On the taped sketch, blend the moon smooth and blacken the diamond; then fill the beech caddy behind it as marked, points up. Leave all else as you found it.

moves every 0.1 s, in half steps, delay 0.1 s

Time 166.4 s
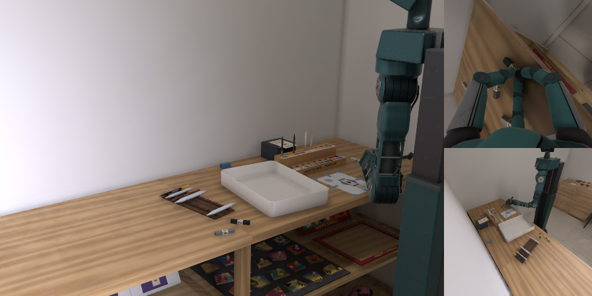C517 R678679738550572548448570451014t500485652i513508653m487508653e633653636

Rt500501500i497498499m503498499
Rt500504498i491495495m509495495
Rt500509494i484491490m516491490
R500502500t500513492i479488486m521488486
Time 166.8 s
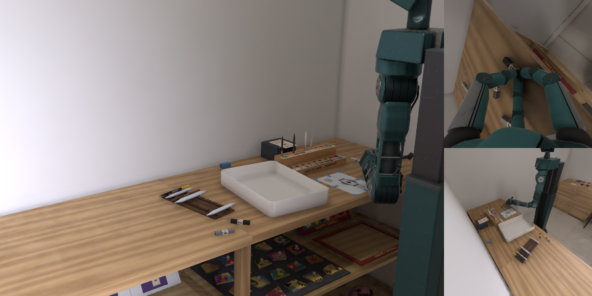C517 R678680738550572548448570451008t500491650i512507652m488507652e633653636

hold
Rt500504498
Rt500501500
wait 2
R495472505503504507500
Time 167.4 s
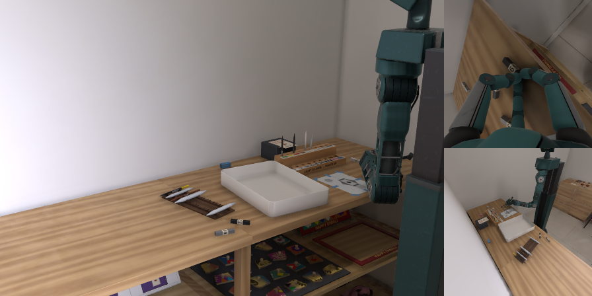C517 R678680738550572548448570451003t500498646i512507652m488507652e633653636

R486448512509508518500
R467450526515516538500
R451466535521522553500
R439476541521524561500
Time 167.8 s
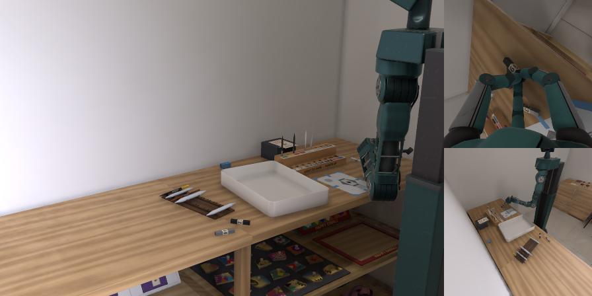C517 R671670743536578552426558465003t500498646i512507652m488507652e633653643

R433480544519524563500m521489487
R432482548514526564500m521489487
R432482548508526565500i479489487m521489487
R431482550506526566500i480489487m520489487
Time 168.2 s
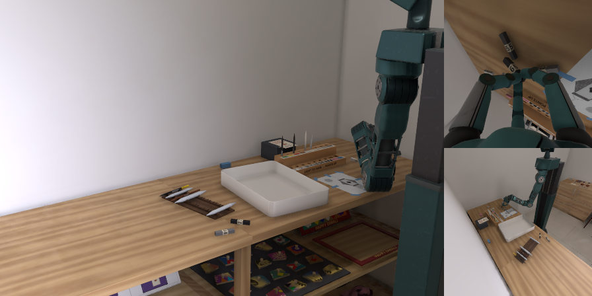C517 R655666753508582557403519487002t500498646i512507652m488507652e633649658

R431484552508526567500i480489487m520489487
R431484550512524563500i480490487m520489487
R434484547517524562500i480490487m520490487
R432484546514526564500i479490487m521490487
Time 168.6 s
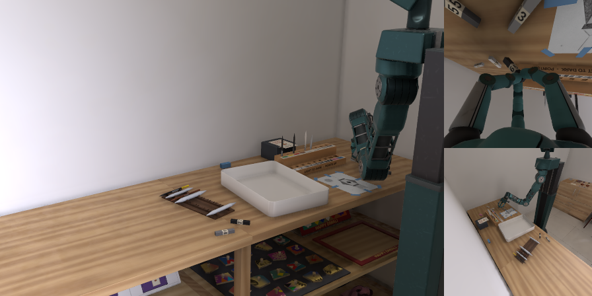C517 R639663765481573566405471505002t500498646i512507652m488507652e633644668

R430480548506528564500i479490487m521490487
R428478549492528562500i479490487m521490487
R426476547481530559500i479490487m521490487
R427470539469530555500i479490487m521490487
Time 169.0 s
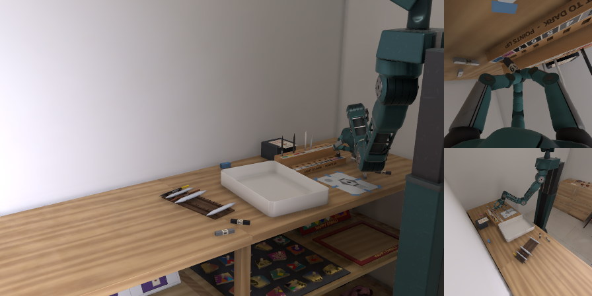C517 R623658776465562570432432526002t500498646i512507652m488507652e632637680

R432472526462528548500i479490487m521490487
R446490508465522534500i479490487m521490487
R464512495470514521500i479490487m521490487
R483526493482506511500i479490487m521490487
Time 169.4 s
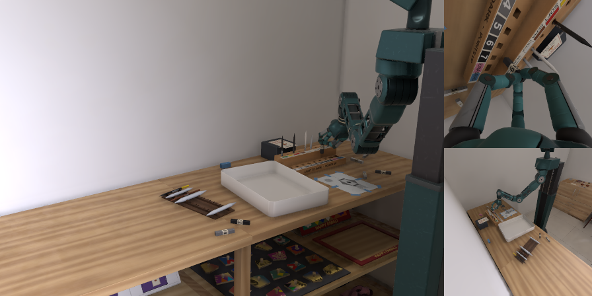C517 R610656778458569560458427554002t500498646i512507652m488507652e630627691

R496528497i479490487m521490487
R500518498i479490487m521490487
R502506498i479490487m521490487
Ri479490487m521490487
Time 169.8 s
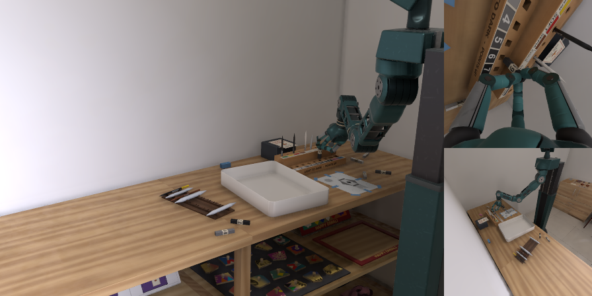C517 R610660778457569558460428556002t500498646i512507652m488507652e630627691

R500500500i479490487m521490487
Ri479490487m521490487
Ri479490487m521491487
Ri479491487m521491487
R500500500t500500499i479491487m521491487
Ri479491487m521491487
Rt500501500i479491486m522491486
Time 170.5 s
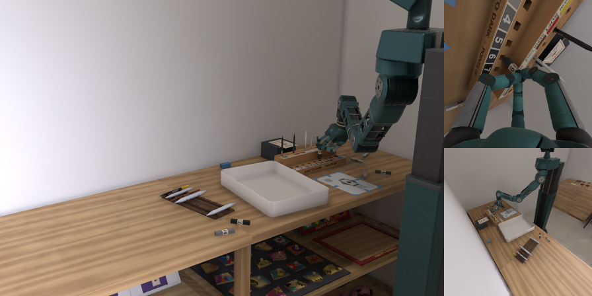C517 R610660778457569558459428556003t500498646i512507652m488507652e630627691

Rt500500501i479491487m522491487
R500502498496504497500i479491487m522491487
R503504496495506495500i479491487m522491487
R501506496497506495500i479491487m522491487
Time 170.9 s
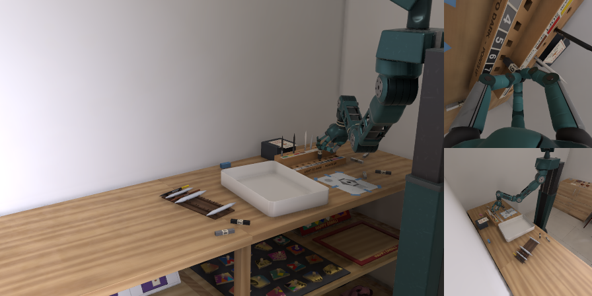C517 R610661777459571558460429558003t500498646i511507652m488507652e629627691

R500510498i478491487m522491487
R500512500i478491487m522491487
R500512500i478491487m522491487
R500510500i478491486m522491486
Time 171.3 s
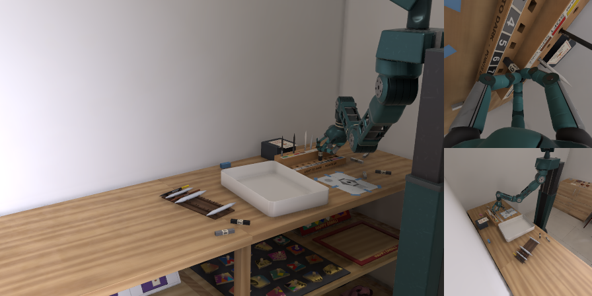C517 R610663777462572558460431560003t500498646i511507652m488507652e629628691

R500510500i478491486m522491486
R500510500i478491486m522491486
R500512498i478491486m522491486
R500512498i478491486m522491486
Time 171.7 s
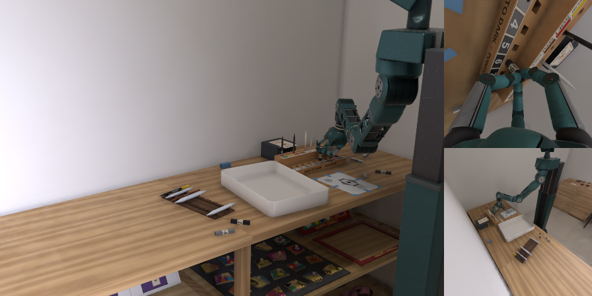C517 R610665777462572558460431560003t500498646i511507652m488507652e629628690

R500510500i478491486m522491486
Ri478491487m522491487
Ri478491486m522491486
Ri478491486m522491486
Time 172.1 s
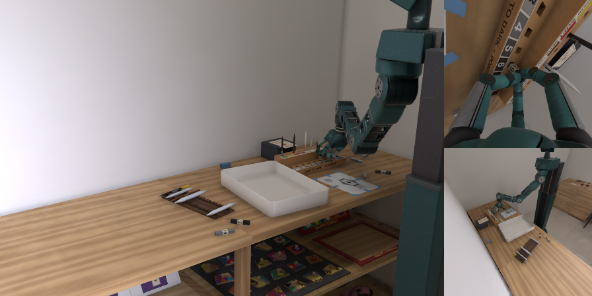C517 R610667777462572558460431560003t500498646i511507652m488507652e629629690

Ri478491486m522492486
R500500500i483493491m517494491
R500502500i494498497m506498497
R500504500i501500500m499500500
Rt500498500
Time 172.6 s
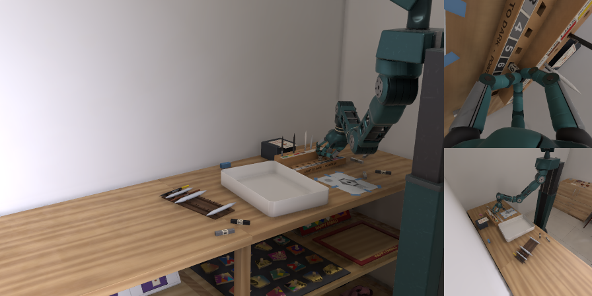C517 R610667777462572558460431560004t500498647i513507652m487507652e629629690

Rt500497500i501501499m499501499
Rt500497500i501501499m499501499
Rt500496501i503502500m497502500
Rt500497500i503502500
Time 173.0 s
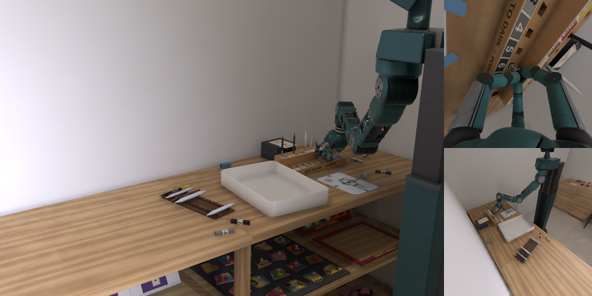C517 R610667777462572558460431560010t500494647i515508652m485508652e629629690

Rt500496501i502501500
Rt500493503
Rt500492504
Rt500492504
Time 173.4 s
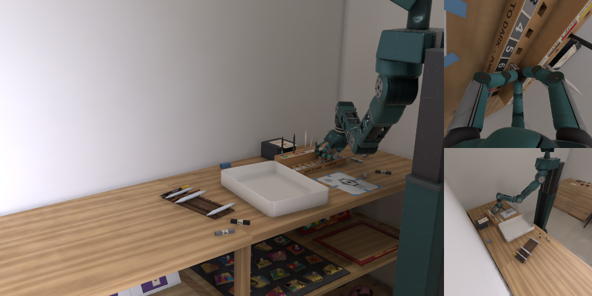C517 R610667777462572558460431560017t500487650i516509652m484509652e629629690

R498496498t500494503i501501501m499501500
R499478485504500503500t500495501
R491460472508504510500t500497501
R450466464514510525500
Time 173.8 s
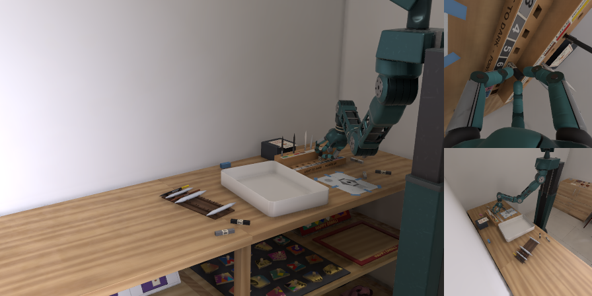C517 R609663774460569561463428558023t500480652i517510653m483510652e629631687

R406482458515514539500
R388490448509518547500
R389490440501518549500
R395488433493516549500
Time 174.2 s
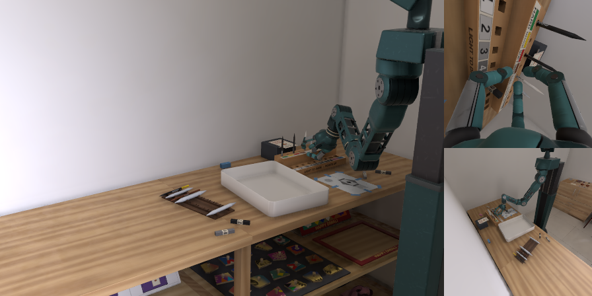C517 R587659764450550571495417555024t500480653i517510653m482510652e625641673

R400484428487514546500
R402484424480512543500
R403484422473510538500
R402486424464508530500
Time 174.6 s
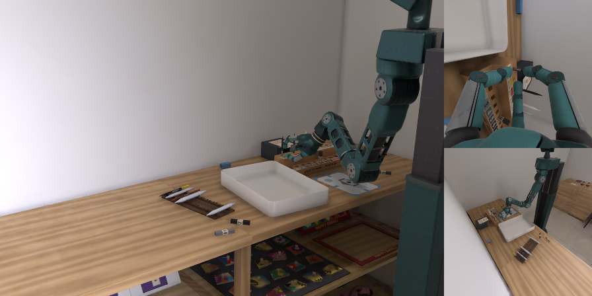C517 R565655747443543570527429565024t500480653i517510653m482510652e622646662

R400488426459506521500
R397490432457504512500
R397490434455500504500
R397486434454500495500
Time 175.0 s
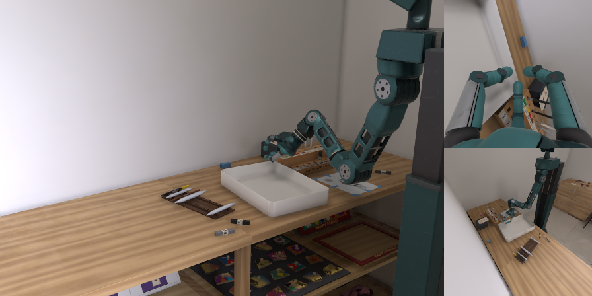C517 R542653732440557556536457583024t500480653i517510653m482510652e612644664

R397484434457500492500
R397482432459500492500
R400482428459500492500
R402484426458502494500
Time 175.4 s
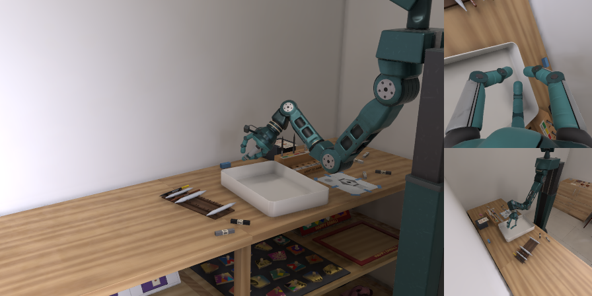C517 R520650716444576535534483592024t500480653i517510653m482510652e597635669

R402484426458504498500
R404488425455506502500
R405490423454506506500
R405492423452508507500
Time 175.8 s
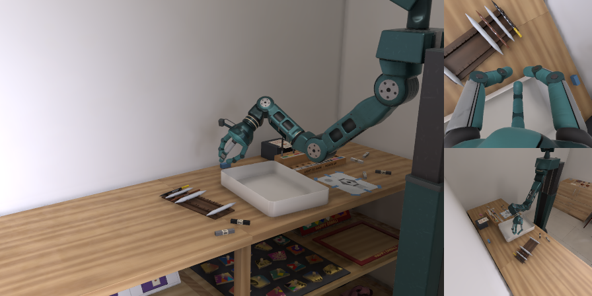C517 R498648698445583510538514592024t500480653i517510653m482510652e584626670

R406492427452510507500
R415492433458510506500
R426492441464508505500
R442494454475506503500
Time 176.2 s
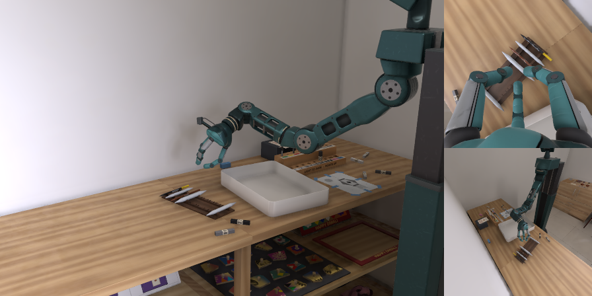C517 R479646682443581487543543579024t500480653i517510653m482510652e574618668

R459494468484504501500
R481496484
hold
hold
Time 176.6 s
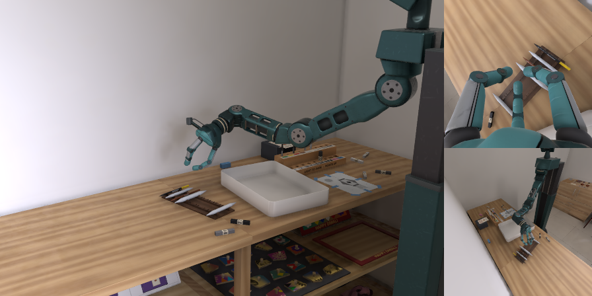C517 R473645678442580482544549575024t500480653i517510653m482510652e571614667

hold
hold
R500504500
R500516500e500516500
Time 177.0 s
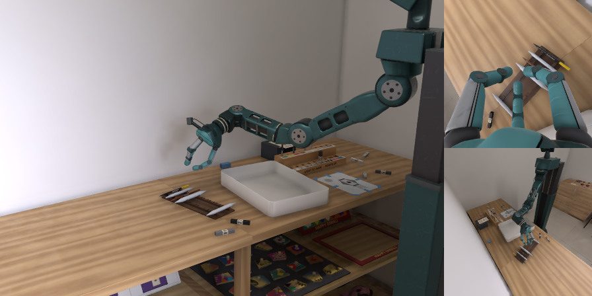C517 R474645678442579482544549575024t500480653i517510653m482510652e571614667

R500530500e500532500
R500544500e500542500
R500552502e500544500
R500554500e502546500
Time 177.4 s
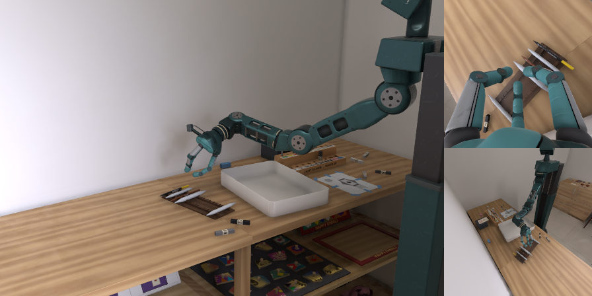C517 R474654678442579482544549575024t500480653i517510653m482510652e571622667

R500544500e500544500
R500540500e500542500
R500540500e500542500
R500542500e500542500
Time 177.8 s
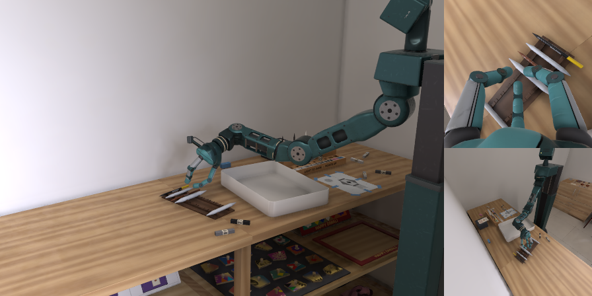C517 R474664678442579482544549575024t500480653i517510653m482510652e571632667

R500540500e500542500
R500532500e500542500
R500518500e500530500
hold
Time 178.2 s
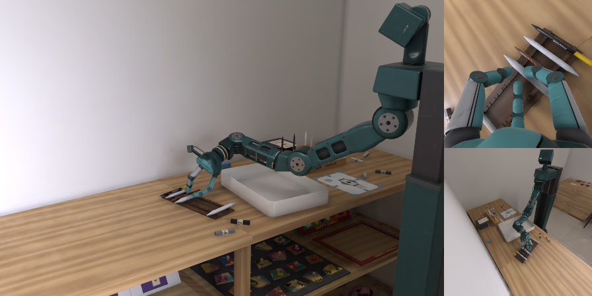C517 R474671678442579482544549575024t500480653i517510653m482510652e571640667

hold
hold
hold
hold
R498504502498502500500
